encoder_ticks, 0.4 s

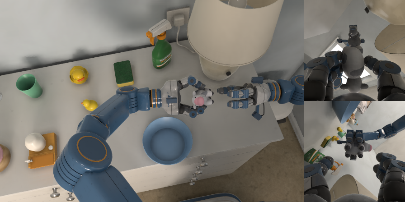R joints 63 88 64 96 -1 46 -151, 490 -67 151, 13 99 3, -63 6 77, 86, tips 0 -55 116, 15 54 118, -15 54 118. L joints 30 71 27 79 38 71 96, 504 27 153, -15 -99 -2, 76 -13 63, 39, tips 0 30 116, 15 -31 118, -15 -32 117. Torso joints 219. Camera 173 194 898, 42 -3 -91, -19 -98 -6
2768,3047,2775,3142,2035,2573,328,86,0,-55,116,15,54,118,-15,54,118,2393,2855,2354,2950,2475,2856,3144,39,0,30,116,15,-31,118,-15,-32,117,219

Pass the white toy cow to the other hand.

2759,3051,2775,3148,2034,2557,330,77,0,-50,116,15,50,118,-15,50,118,2392,2856,2353,2947,2474,2857,3145,24,0,27,115,15,-29,117,-15,-28,116,219
